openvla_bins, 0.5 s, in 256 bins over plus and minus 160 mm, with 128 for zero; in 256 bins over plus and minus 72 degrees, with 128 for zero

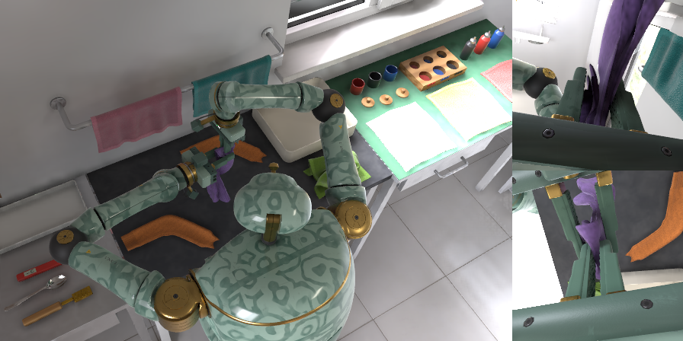R -87 -69 1413, -7 56 83, -61 -68 41, 7. L -85 -52 1438, 79 -45 42, -61 -67 42, 25. Base. Camera 1451, 6 -56 -83

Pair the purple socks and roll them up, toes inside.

128 128 128 128 128 128 17 128 128 128 128 127 128 29 128 128 128
